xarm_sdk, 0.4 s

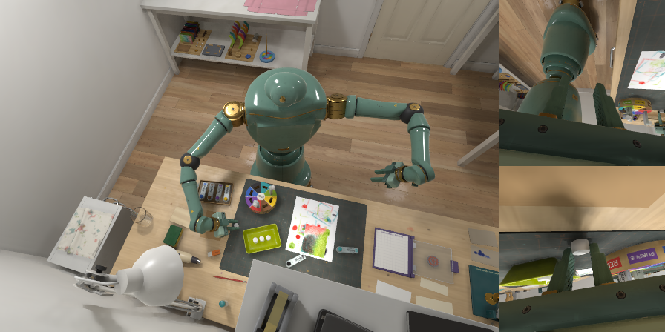R 586 -273 784, -13 70 -71, -99 -17 1, 23. L 429 393 935, -36 -45 -82, 79 -61 0, 34. Base. Camera 921 -103 2060, -46 -7 -89, 2 100 -9
right.set_servo_cartesian([586.4, -272.7, 783.6, 179.1, 45.0, -81.1])
right.set_gripper_position(177)
left.set_servo_cartesian([428.9, 393.3, 934.6, -179.7, 35.2, 52.3])
left.set_gripper_position(264)
base.move(0.0, 0.0, 0.0)

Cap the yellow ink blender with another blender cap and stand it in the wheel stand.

right.set_servo_cartesian([544.7, -301.4, 835.7, 179.5, 44.8, -71.3])
right.set_gripper_position(1)
left.set_servo_cartesian([428.8, 393.3, 934.7, -179.7, 35.2, 52.3])
base.move(-0.1, -0.1, 0.0)
